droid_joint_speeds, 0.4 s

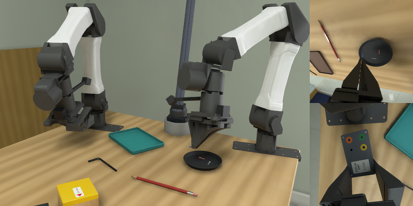R joints 7 2 122 73 91 -2, 213 -283 862, -28 -5 -96, -16 99 0, 59. L joints 45 -11 128 53 101 102, 244 105 865, 26 2 -97, -83 52 -21, 3. Camera 952 222 1178, -91 -30 -27, -32 95 2

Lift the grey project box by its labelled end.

[0.10, 0.12, -0.21, 0.06, -0.21, 0.46, 0.26, 0.28, 0.07, -0.13, -0.07, 0.37, -0.38, 1.00]
